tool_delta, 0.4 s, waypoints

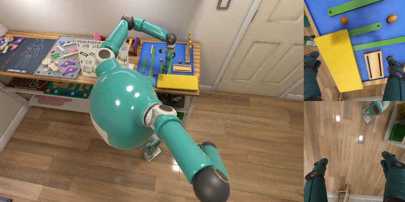R 215 959 168, 0 100 1, -2 -1 100, 126, tips 0 -75 146, 12 74 147, -12 74 147. L 82 898 850, -2 100 -1, 41 2 91, 126, tips 0 88 138, 12 -87 139, -12 -87 138. Base. Camera 1024, -5 86 51, 100 5 0

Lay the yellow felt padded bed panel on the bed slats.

R500500500500500500500i500500500m500500500 L403451559499497464500i500500501m500501501 B500500500
